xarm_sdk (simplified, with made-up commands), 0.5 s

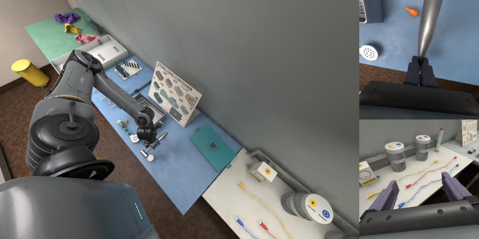R 276 -325 280, 81 -48 -35, -43 -88 21, 94. L 187 326 132, 0 0 -100, 23 -97 0, 9. Base. Head 57 64. Camera 194 52 927, 25 37 -90, 84 -55 0
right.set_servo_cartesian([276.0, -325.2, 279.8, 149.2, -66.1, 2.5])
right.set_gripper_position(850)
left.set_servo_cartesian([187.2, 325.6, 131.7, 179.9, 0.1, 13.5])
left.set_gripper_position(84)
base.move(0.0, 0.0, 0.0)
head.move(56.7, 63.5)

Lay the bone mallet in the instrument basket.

right.set_servo_cartesian([275.9, -324.9, 279.7, 149.1, -66.1, 2.5])
left.set_servo_cartesian([204.0, 451.3, 132.1, 180.0, -0.5, 61.7])
left.set_gripper_position(3)
head.move(56.6, 63.5)
